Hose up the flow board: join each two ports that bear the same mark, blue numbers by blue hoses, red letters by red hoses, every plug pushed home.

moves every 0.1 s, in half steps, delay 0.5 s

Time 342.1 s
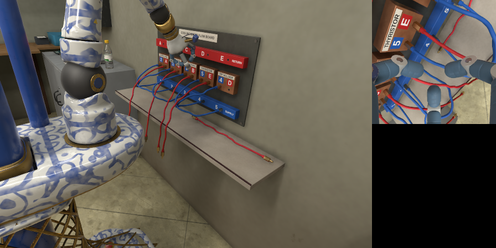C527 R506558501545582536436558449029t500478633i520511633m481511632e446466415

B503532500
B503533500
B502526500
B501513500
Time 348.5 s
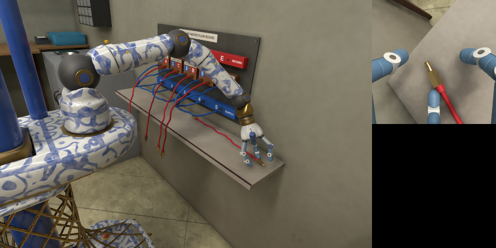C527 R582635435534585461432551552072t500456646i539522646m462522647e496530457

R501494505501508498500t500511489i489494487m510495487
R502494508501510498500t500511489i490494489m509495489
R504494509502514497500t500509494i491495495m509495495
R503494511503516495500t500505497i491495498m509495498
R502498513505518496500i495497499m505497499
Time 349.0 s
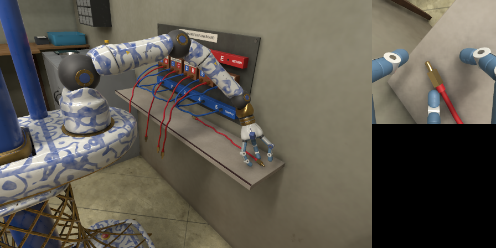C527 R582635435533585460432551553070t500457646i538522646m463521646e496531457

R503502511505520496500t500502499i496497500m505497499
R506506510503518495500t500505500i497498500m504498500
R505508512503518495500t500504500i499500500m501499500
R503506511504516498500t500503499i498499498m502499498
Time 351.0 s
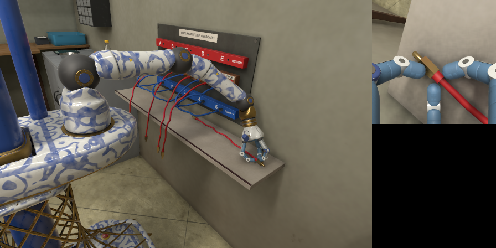C527 R583641440526586455457551574024t500480633i517510632m483510632e499545457

R500510500i496498500m504498500
Rt500499501i500501500m504498500
Ri500501500m504498500
Rt500501500i498500499m501499499
Rt500503499i495498497m503498497
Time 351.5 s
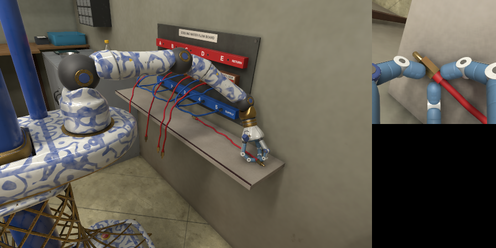C527 R584642440526586455458552574019t500480632i514508633m486508632e499545457

Rt500504499i494498497m504498497
hold
Ri495498498
R500504500m503499498
R498498499
R498484499
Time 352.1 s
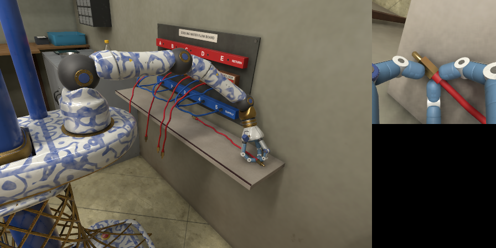C527 R584642440526586455458552574016t500480631i513507632m489506632e499546457

R496468495500496500500
R486442488499486497500i495497497m505499497
R474422480496476495500i494497496m506499496
R466410475493474496500t500501500i493497496m507499496
R467404474493476496500t500502499i493497495m508498495e451398513
R473400475491482495500i492496495e448412509
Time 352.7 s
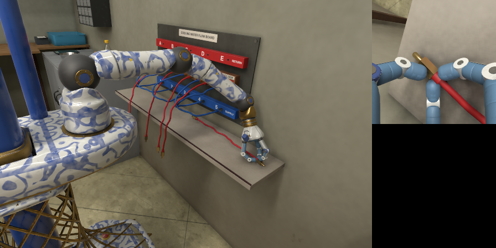C527 R583640440526586455457552574014t500482631i513507632m489505632e498541458

R476398477490492494500t500503499i491496494m509498494e448428509
R482398480488500493500i490496493m510497493
R485396482487506490500
R487396483485510489500m511497493
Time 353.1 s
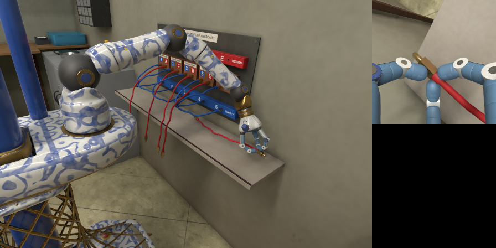C527 R578622436536583458447555564013t500483631i513506632m489505632e489518462

R487396486487510490500i489496493
R486396488487510490500m511498493
R485396487489510491500
R485396489491508492500i489496492e460472502
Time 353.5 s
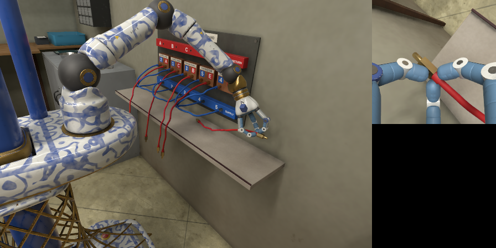C527 R574603431543579456446562557012t500484630i513506632m489505632e480506463

R484396491490508494500t500501500
R482396494491506495500t500504499i488495493m511494493
R481396496493506496500
R481398496493506496500
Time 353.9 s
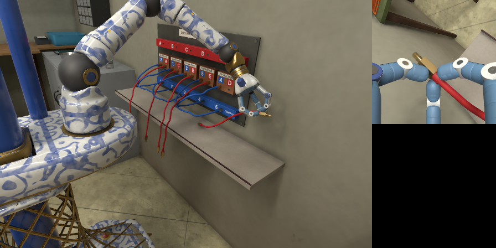C527 R571576428546570445456572554012t500484630i513506632m489506632e467495464

R481398496493506496500t500503499i488495492m512495492
R478398499493504496500e469476486
R466404499495504497500
R444420505497500498500t500501501
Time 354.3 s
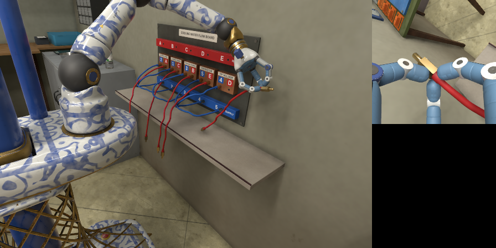C527 R567553426547564439461577551011t500486629i513506633m489505632e459488462

R423440506498494499500
R405468508499490502500
R398498512502488504500e404456435
R403524520504480505500e407466432
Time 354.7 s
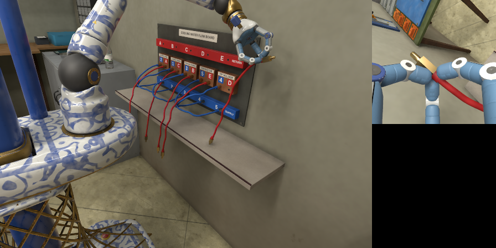C527 R562530425547560435465580549009t500488627i512505633m489504633e451481458

R414544529503474506500e411482453
R437558537503470506500e431496476
R463564543503466506500
R487568543503464506500
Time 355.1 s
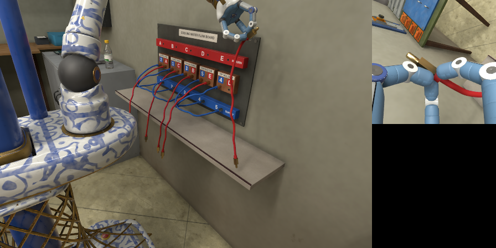C527 R545519427551559438463581547007t500491626i512505634m488503634e431471446

R500570544501464505500
R505568547501464505500
R508566546504464505500
R511564545504462505500
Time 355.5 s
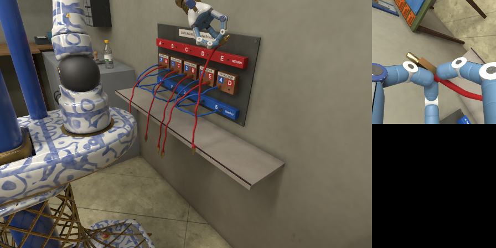C527 R529529434561562451452578539007t500491626i512505634m488503634e416469438

R511562548502462504500
R513558549502462504500
R515554550501462505500
R518550549501462505500
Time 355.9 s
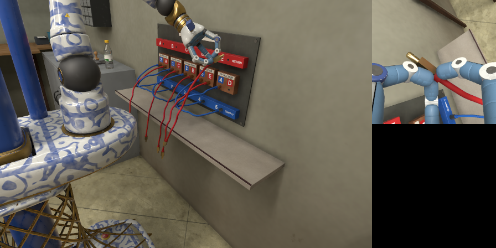C527 R528542443569565467441576527007t500491626i512505634m488503634e416468437

R519548550502462504500
R521546551502462504500
R522544550500462504500
R524544551500462504500
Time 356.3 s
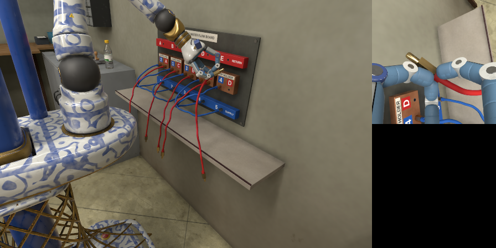C527 R531556454573567487434574510007t500491626i512505634m488503634e421469441

R525542552500462504500
R525542552500462504500
R525542549501462503500
R523540548501464503500
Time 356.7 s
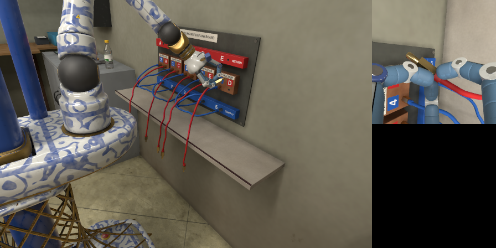C527 R535569467571570510431571488007t500491626i512505634m488503634e430474452

R522538545500466504500
R518528533501474503500
R513516521500484500500
R507506511500492500500t500500503i487495491m513496491
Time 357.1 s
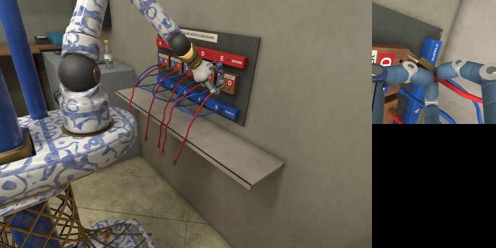C527 R540579479563573528434569469007t500491626i512505634m488503634e441480460

R502502504
hold
hold
hold
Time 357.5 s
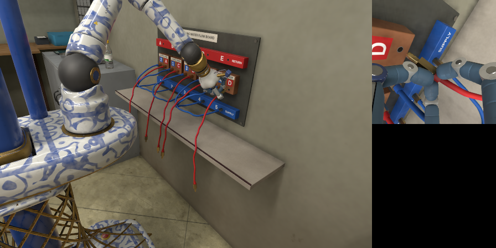C527 R544587487554574541441567455007t500491626i512505634m488503634e449486465

hold
R502500501
hold
R502500501t500500502i486494490m514496490
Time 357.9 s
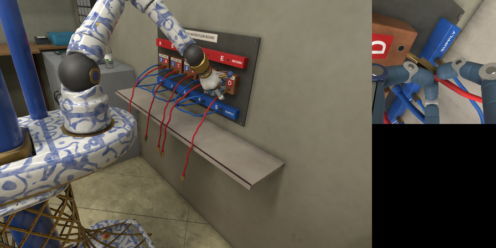C527 R544587488552574542442567454007t500491626i512505634m488503634e450487465

hold
hold
hold
hold
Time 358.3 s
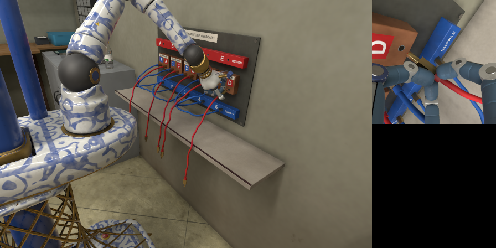C527 R544587488552574542442567454007t500491626i512505634m488503634e450487465

hold
R501500503495498504500
R502500504492494509500
R506498506488490514500
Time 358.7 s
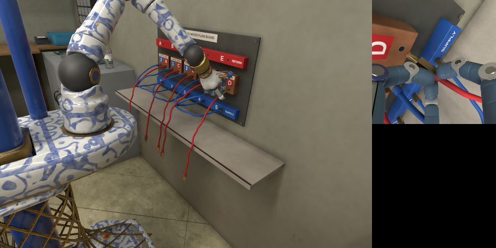C527 R544587489552574542442567454006t500492626i512505634m488502634e450487465

R508498507483490513500
R508498509486492513500
R508498509490494510500
R507498504493496505500
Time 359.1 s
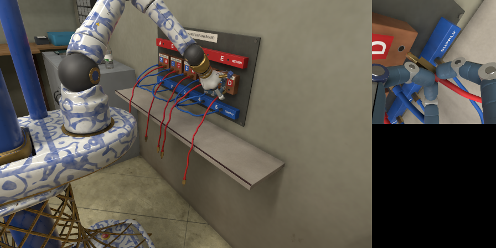C527 R544588489550576541441565451006t500492626i512504634m488502634e452486464

hold
hold
hold
hold
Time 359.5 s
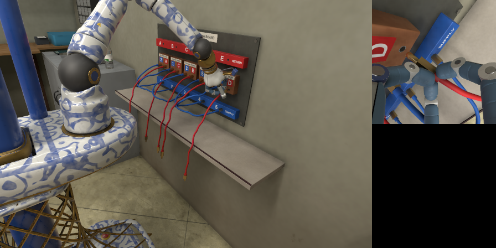C527 R545588490541584537440555442006t500492626i512504634m488502634e454487464

hold
hold
hold
hold
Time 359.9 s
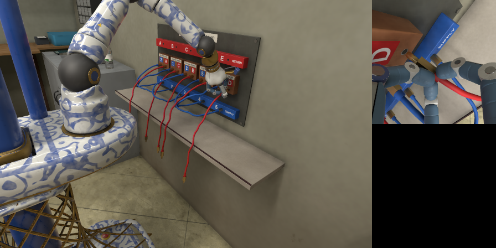C527 R546588491538586535439552439006t500492626i512504634m488502634e454488465

hold
hold
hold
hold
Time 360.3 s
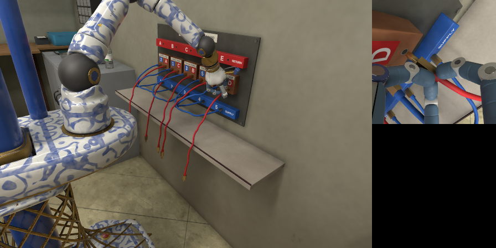C527 R546588491539586535439552439006t500492626i512504634m488502634e454488465

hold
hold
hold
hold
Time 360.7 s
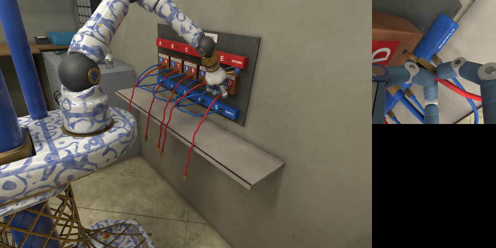C527 R546588491539586535439552440006t500492626i512504634m488502634e454488465

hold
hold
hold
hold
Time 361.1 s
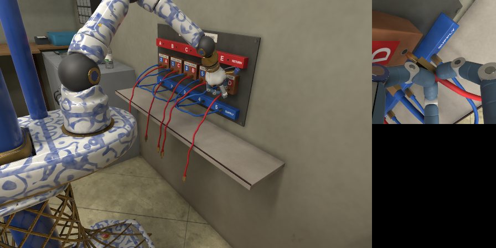C527 R546588491539586535439552439006t500492626i512504634m488502634e454488465

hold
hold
R503500502
R506500506
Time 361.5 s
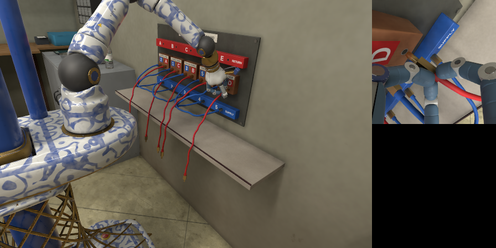C527 R546588491539586535439552439006t500492626i512504634m488502634e454488465

R508500507
R509498505500498500500
R505498503
R502500501
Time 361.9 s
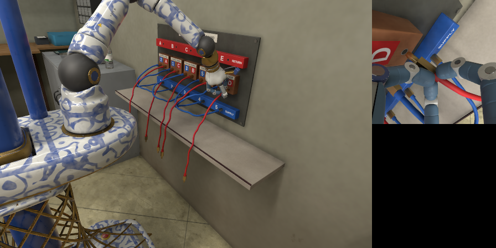C527 R546588491539586535440552440006t500492626i512504634m488502634e455488465

hold
hold
R500496500503500495500t500500503i485494490m515496490
R500494500508500491500
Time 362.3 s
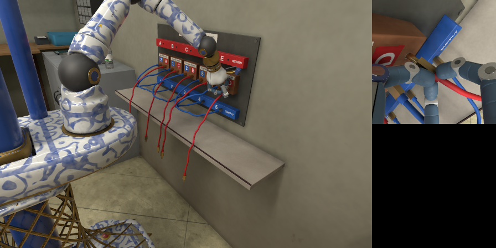C527 R548588492538586535440552439006t500492626i512504634m488502634e455489466

R502490501512500486500t500500502i485493489m516495489
R502486501517500480500t500501501i484493488m517495488
R499486502519500476500t500500501
R500488500519500476500
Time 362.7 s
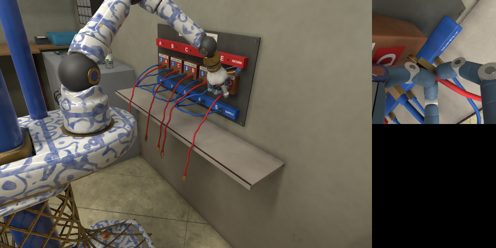C527 R548588492539585535440552439006t500492626i512505634m488502634e455489465

R503490502517500480500t500501501i484492488m517494488
R505492503513500482500
R510494506509500489500t500501500
R515496511506500494500i483491487
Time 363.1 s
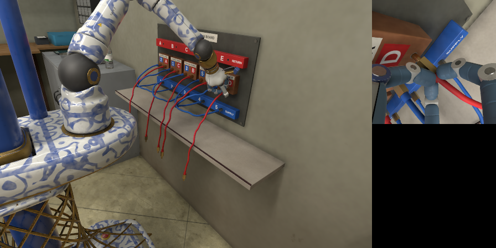C527 R548586492549576544448565445005t500493627i512506635m488503635e455485461

R516496512t500502499
R519496516
R521498519501500498500t500501500m518492487
R523500520
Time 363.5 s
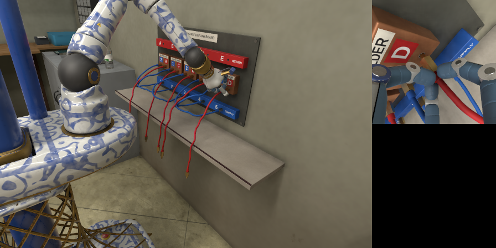C527 R548584493558564551457577452006t500493629i512506636m488503635e453488465

hold
hold
R510500510
R504500505
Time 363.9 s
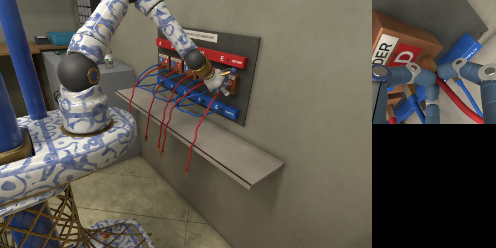C527 R550584494559562552458578454006t500494628i512506636m488504635e454489466

R498500499
R493498496
R493498496
hold
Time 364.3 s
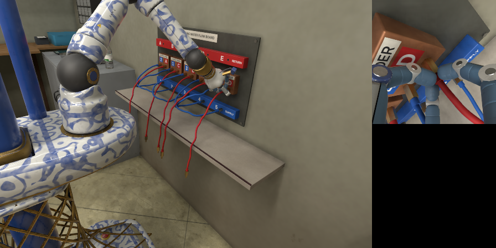C527 R550584494559562551458578453006t500494628i511507635m487505635e454489466

Rt500503499m518494487
hold
hold
hold
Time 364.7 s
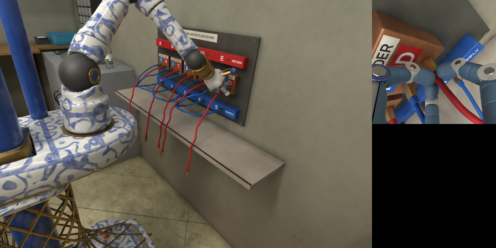C527 R550584494559562552459578454006t500492629i512505636m488503636e454489466

hold
hold
Rm518493486
Rt500501500i486495489m514496489
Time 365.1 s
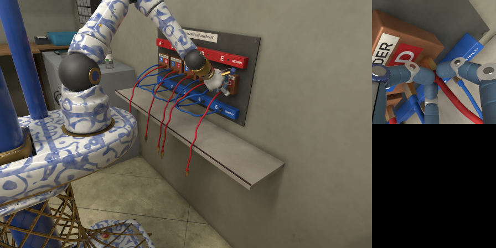C527 R550584494559562552459578454006t500492629i512505636m488502636e453489466

R496496495t500493502i496500494m503502494
R494494494t500487504i505505496m494507496
R489482491t500487503i507507496m492508497
R483468486i508507499m492509499
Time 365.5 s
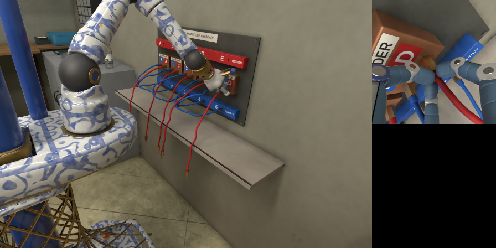C527 R550584494559562552459578454006t500492629i512504636m488502636e453489466

R470458476i505504500
R461456468i502501501m499502501
R461464471
R473476479
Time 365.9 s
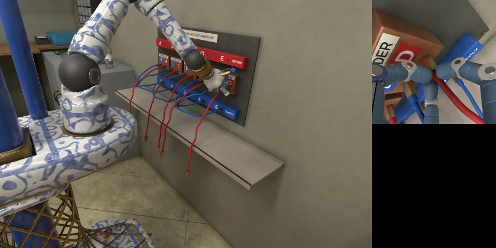C527 R549584493559562552459579454011t500486631i512505633m487504633e453488466

R487488490
hold
R500500500
hold
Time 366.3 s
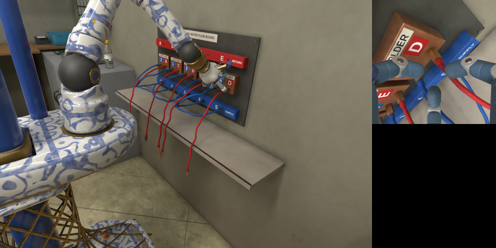C527 R542574487560561552459579454029t500478633i520512633m480512633e446478455

hold
B500502500
B499505500
B498509500
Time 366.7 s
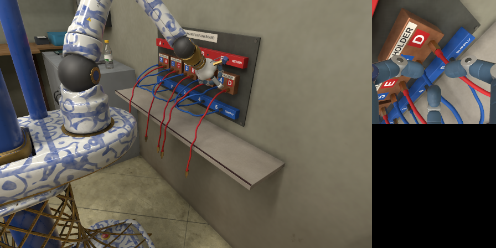C527 R540572486560561552459579454029t500478633i520511633m481511633e444476452

B497513500
B496517500
B496521500
B495524500
B494527500
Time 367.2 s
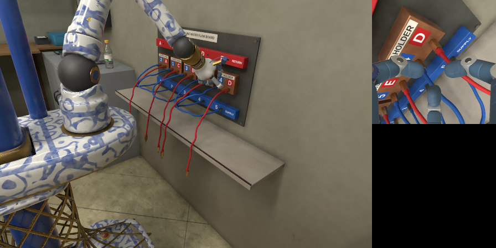C527 R538572487559562552459579454029t500478633i520511633m481511633e443476454

B493531500
B493534501
B493536501
B492538500
